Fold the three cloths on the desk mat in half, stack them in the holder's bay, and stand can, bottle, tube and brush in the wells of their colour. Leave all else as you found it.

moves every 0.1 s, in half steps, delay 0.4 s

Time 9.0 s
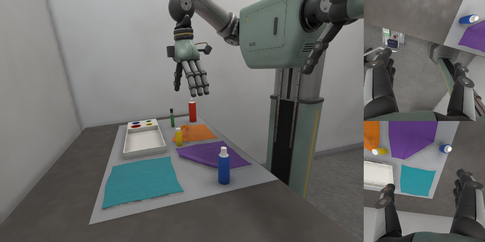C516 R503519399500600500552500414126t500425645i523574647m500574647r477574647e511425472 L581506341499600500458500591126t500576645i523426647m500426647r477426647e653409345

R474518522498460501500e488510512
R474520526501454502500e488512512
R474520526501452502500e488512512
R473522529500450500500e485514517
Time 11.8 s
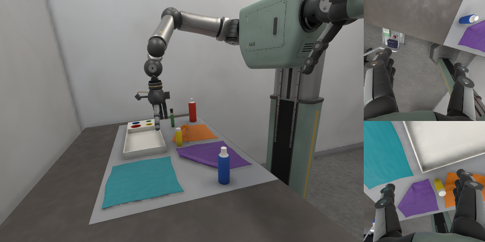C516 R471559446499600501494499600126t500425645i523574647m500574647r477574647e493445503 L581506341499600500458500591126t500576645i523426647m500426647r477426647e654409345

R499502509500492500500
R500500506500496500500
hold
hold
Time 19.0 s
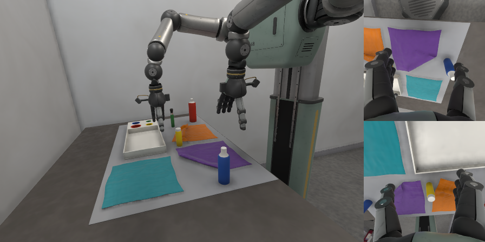C516 R470563450500600502478498598126t500425645i523573647m500573647r477573647e492446505 L544549411496599515521515403126t500575645i523427647m500427647r477427647e574454338

R503522503t500508500i500489500m500489500r500489500e496532502 L473574570t500492500i500511500m500511500r500511500
R505510502t500506499i500489499m500489499r500489499 L474570567t500494500i500511500m500511500r500511500
R504502500t500506499i500489499m500489499r500489499 L476564562t500494500i500511500m500511500r500511500
Rt500506500i500496500m500496500r500496500 L483550548t500494500i500511500m500511500r500511500
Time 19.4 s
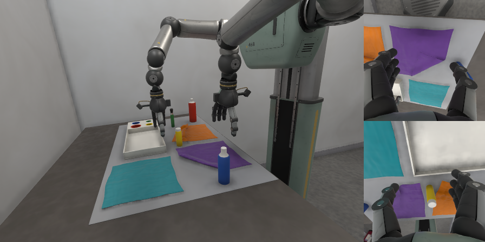C516 R471570450500600502478498598106t500437646i523560647m500560647r477560647e491455507 L538562423497599515522515404106t500563645i523439647m500439647r477439647e562463348

Rt500508499i500496500m500496500r500496500 L489532531t500493499i500511500m500511500r500511500
Rt500509499i500497500m500497500r500497500 L495514515t500492499i500511500m500511500r500511500
Rt500499500i500497500m500497500r500497500 Lt500491500i500512500m500512500r500512500
Rt500502500i500495500m500495500r500495500 Lt500490500i500512500m500512500r500512500
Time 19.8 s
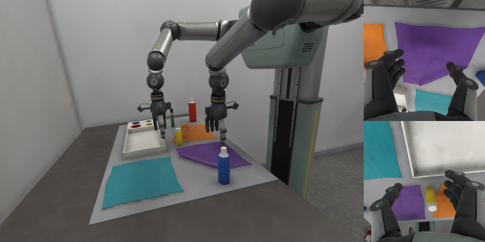C516 R471572451500600502478498598087t500443645i523548646m500548646r477548646e491456507 L532577436497599514522515404087t500557646i523452647m500452647r477452647e553475361

Ri500499500m500499500r500499500 Lt500490500i500512500m500512500r500512500
Rt500506500 Lt500490500i500512500m500512500r500512500
Rt500505500i500499500m500499500r500499500 Lt500490500i500506500m500506500r500506500
R502498499i500501500m500501500r500501500 Lt500489500i500505500m500505500r500505500
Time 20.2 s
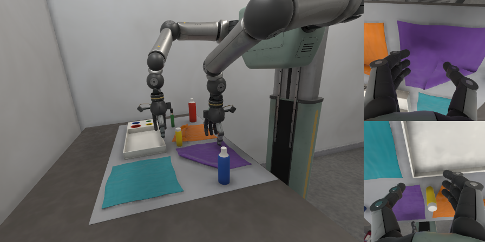C516 R471572451500600502478498598081t500447645i523546646m500546646r477546646e491456507 L532579438497599515522515404065t500548645i523465647m500465647r477465647e552476363

L502500499t500488500
Lt500488500
L502498499t500497499i500503499m500503499r500503499
Lt500495498i500504499m500504499r500504499
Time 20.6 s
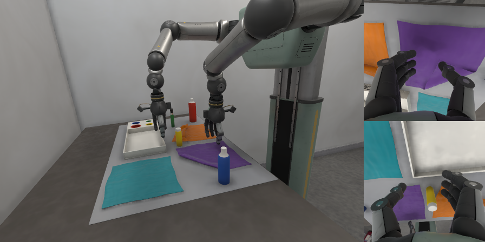C516 R471572450500600502478498598075t500452645i523545646m500545646r477545646e491456507 L532579438497599515522515404044t500537645i523475647m500475647r477475647e552476363

L502498499t500497500i500501500m500501500r500501500
L500506500t500498500
L498520501t500495500i500501500m500501500r500501500
L496534502t500499500i500499500m500499500r500499500e496516512
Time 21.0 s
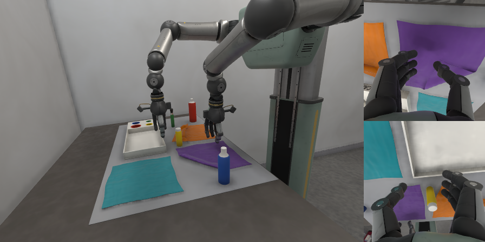C516 R471572450500600502478498598075t500453645i523545646m500545646r477545646e491456507 L531579438497599515522515404033t500529645i523478646m500478646r477478646e552476363

L496542500t500498500
L494540500
L497530499i500499500m500499500r500499500
L499520498
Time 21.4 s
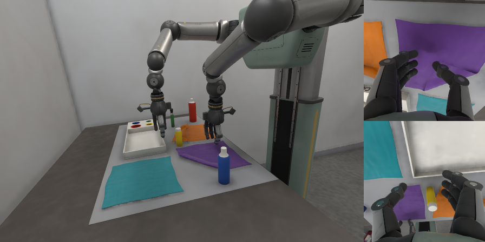C516 R471572450500600502478498598075t500453645i523545646m500545646r477545646e491456507 L531583438497599515522515404029t500525645i523479646m500479646r477479646e552478364

L499516498
L499516498
L498516496
L500512496
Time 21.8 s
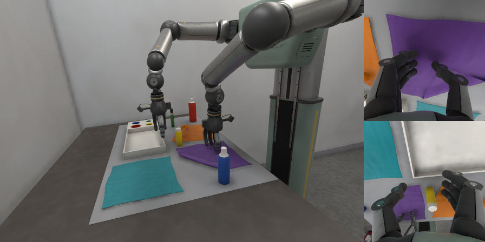C516 R471572450500600502478498598075t500453645i523545646m500545646r477545646e491456507 L529590437497599515522515404029t500525645i523477647m500477647r477477647e552483366

L499510498t500501501
Lt500503502
hold
Lt500504502
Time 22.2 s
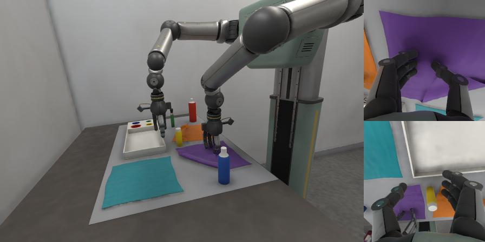C516 R471572450499600502478498598075t500453645i523545646m500545646r477545646e491456507 L529592437497599514522515404027t500523644i523477647m500477647r477477647e552484366

R502498499 L497506497
L492500490t500505503
L482496477
L475498465t500506503
L469498457
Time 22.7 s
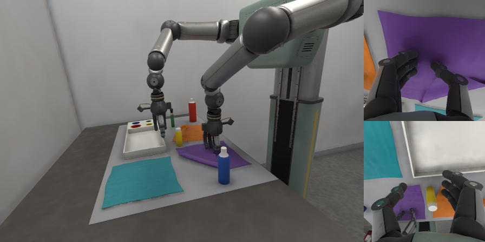C516 R471572450500600502478498598075t500453645i523545646m500545646r477545646e491456506 L529592437497599514522514404027t500522644i523477647m500477647r477477647e552484366

L470500454
L470500454t500505501e506488484
L468502455e502486490
L468502455e504490490
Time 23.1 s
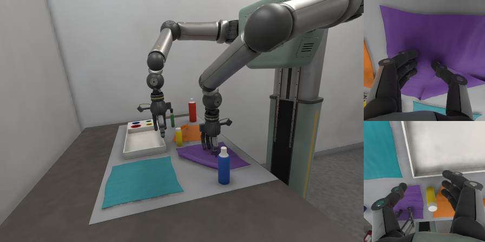C516 R471572450500600502478498598075t500453645i523545646m500545646r477545646e491456507 L525592432497599515522515404028t500523645i523477647m500477647r477477647e554483363

L468500455t500506500
L467500453
L469500452
L470500454
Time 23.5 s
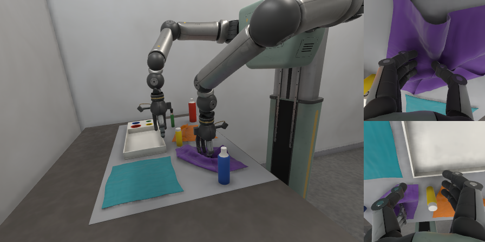C516 R471572450500600502478498598075t500453645i523545646m500545646r477545646e491456507 L518592423497599515522515404028t500524646i523477647m500477647r477477647e555480360

L469500457
L468500455
L468500455
L471500456
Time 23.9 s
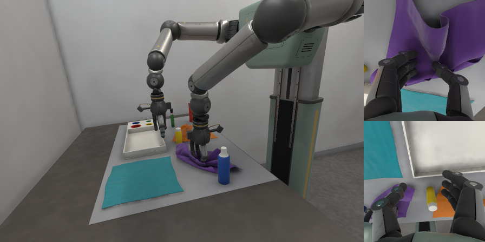C516 R471572450500600502478498598075t500453645i523545646m500545646r477545646e491456507 L511592413497599515522515404030t500526645i523477647m500477647r477477647e556479358

L471498458t500503501
L471496458
L472496460
L473494461t500501501
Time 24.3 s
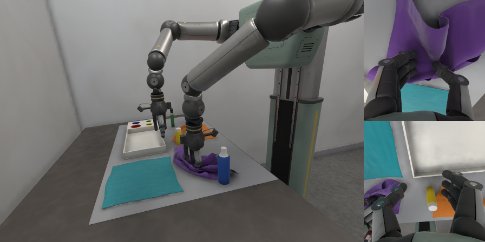C516 R471572450500600502478498598075t500453645i523545646m500545646r477545646e491456507 L504592404497599515522515404031t500526645i523477647m500477647r477477647e556478357

L474494463e488492514
L479482470t500499500e489488509
L485462480e496478500
L494452490t500498499e498476494
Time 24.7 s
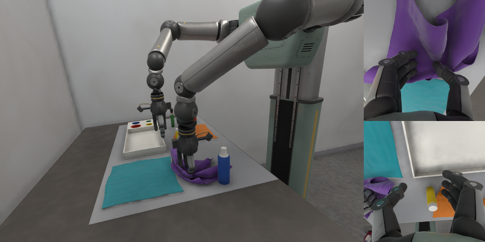C516 R471572450500600502478498598075t500453645i523545646m500545646r477545646e491456507 L498591395497599515522515404032t500527645i523477647m500477647r477477647e556478357

L499454498t500498499
L504468500t500498499
L502484499
L502496499499500498500t500499500
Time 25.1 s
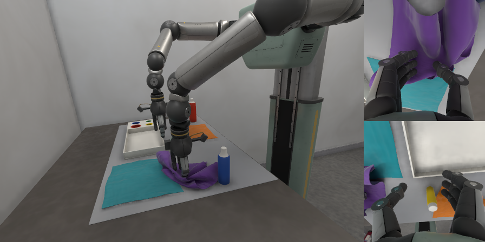C516 R471572450500600502478498598075t500453645i523545646m500545646r477545646e491456507 L493586390497599515522515404032t500527646i523477647m500477647r477477647e556473357

hold
hold
L503498501
hold
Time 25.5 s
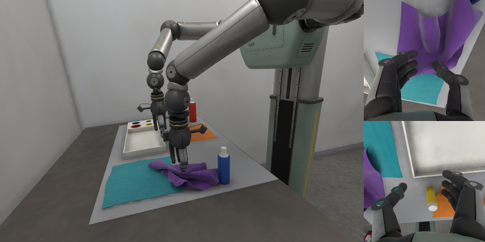C516 R471572450500600502478498598075t500453645i523545646m500545646r477545646e491456507 L493581389497599515522515404030t500525645i523477647m500477647r477477647e556471356

hold
hold
L516498513t500503500i500497500m500497500r500497500
L534498529498500501500t500506500i500493500m500493500r500493500
